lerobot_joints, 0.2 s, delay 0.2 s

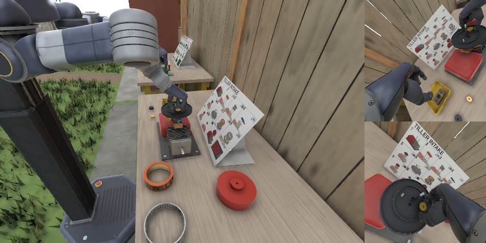R joints 17 96 -114 99 52 -64 97, 503 -26 220, -1 0 -100, 100 1 -1, 17, tips 15 24 124, 15 68 125, 7 45 63, -9 41 56, -22 41 51. L joints 84 98 -92 108 98 -49 -1, 458 311 322, 0 0 -100, -91 41 0, 22, tips 15 -21 124, 16 -72 125, 6 -43 74, -10 -40 66, -21 -40 59. Torso joints 633. Base. Camera 380 -688 606, 18 81 -56, 98 -20 1
{"right_j1.pos": 17.0, "right_j2.pos": 96.4, "right_j3.pos": -114.1, "right_j4.pos": 98.7, "right_j5.pos": 52.3, "right_j6.pos": -64.0, "right_j7.pos": 96.9, "right_grip.pos": 18, "right_thumb_x.pos": 14.6, "right_thumb_y.pos": 24.2, "right_thumb_z.pos": 123.7, "right_index_x.pos": 15.1, "right_index_y.pos": 67.8, "right_index_z.pos": 125.1, "right_middle_x.pos": 6.9, "right_middle_y.pos": 45.2, "right_middle_z.pos": 62.5, "right_ring_x.pos": -9.3, "right_ring_y.pos": 41.1, "right_ring_z.pos": 56.1, "right_little_x.pos": -21.8, "right_little_y.pos": 41.4, "right_little_z.pos": 51.0, "left_j1.pos": 83.8, "left_j2.pos": 98.0, "left_j3.pos": -92.0, "left_j4.pos": 107.6, "left_j5.pos": 97.8, "left_j6.pos": -48.6, "left_j7.pos": -1.4, "left_grip.pos": 23, "left_thumb_x.pos": 15.3, "left_thumb_y.pos": -20.9, "left_thumb_z.pos": 124.5, "left_index_x.pos": 15.6, "left_index_y.pos": -72.5, "left_index_z.pos": 125.4, "left_middle_x.pos": 6.3, "left_middle_y.pos": -43.2, "left_middle_z.pos": 74.3, "left_ring_x.pos": -9.9, "left_ring_y.pos": -39.7, "left_ring_z.pos": 66.0, "left_little_x.pos": -21.2, "left_little_y.pos": -39.6, "left_little_z.pos": 59.3, "t1.pos": 632.9, "forward.pos": 0.0, "left.pos": 0.0, "turn_left.pos": 0.0}

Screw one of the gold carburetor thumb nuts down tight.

{"right_j1.pos": 25.2, "right_j2.pos": 102.4, "right_j3.pos": -120.4, "right_j4.pos": 97.1, "right_j5.pos": 67.8, "right_j6.pos": -29.2, "right_j7.pos": 50.5, "right_grip.pos": 13, "right_thumb_x.pos": 14.6, "right_thumb_y.pos": 27.8, "right_thumb_z.pos": 123.8, "right_index_x.pos": 15.1, "right_index_y.pos": 64.5, "right_index_z.pos": 125.1, "right_middle_x.pos": 5.9, "right_middle_y.pos": 43.7, "right_middle_z.pos": 73.8, "right_ring_x.pos": -10.3, "right_ring_y.pos": 40.6, "right_ring_z.pos": 66.2, "right_little_x.pos": -20.8, "right_little_y.pos": 39.0, "right_little_z.pos": 60.0, "left_j1.pos": 83.8, "left_j2.pos": 98.0, "left_j3.pos": -92.0, "left_j4.pos": 107.5, "left_j5.pos": 97.9, "left_j6.pos": -48.7, "left_j7.pos": -1.5, "left_grip.pos": 22, "left_thumb_x.pos": 15.4, "left_thumb_y.pos": -20.9, "left_thumb_z.pos": 124.5, "left_index_x.pos": 15.5, "left_index_y.pos": -72.7, "left_index_z.pos": 125.5, "left_middle_x.pos": 6.3, "left_middle_y.pos": -43.2, "left_middle_z.pos": 74.5, "left_ring_x.pos": -10.0, "left_ring_y.pos": -39.6, "left_ring_z.pos": 65.9, "left_little_x.pos": -20.9, "left_little_y.pos": -39.6, "left_little_z.pos": 59.3, "t1.pos": 632.7, "forward.pos": -0.1, "left.pos": 0.0, "turn_left.pos": 0.0}
